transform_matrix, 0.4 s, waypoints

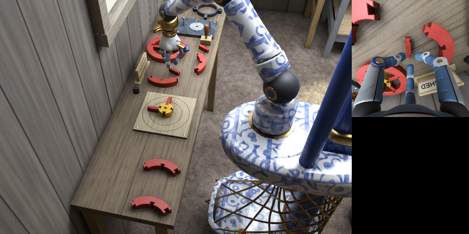R 499 -282 55, 0 1 -100, 85 53 0, 24, tips 0 -20 147, 17 10 147, -17 10 147. Base. Camera 173 880 1047, 17 -65 -74, -97 -24 -2
matrix: -0.526 0.851 -0.003 0.499 0.851 0.526 0.008 -0.282 0.009 0.002 -1.000 0.055; gripper: 0.024; thumb: 0.000 -0.020 0.147; index: 0.017 0.010 0.147; middle: -0.017 0.010 0.147
base: 0.000 0.000 0.000

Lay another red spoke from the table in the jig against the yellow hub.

matrix: -0.551 0.834 0.004 0.500 0.834 0.551 0.006 -0.287 0.002 0.007 -1.000 0.049
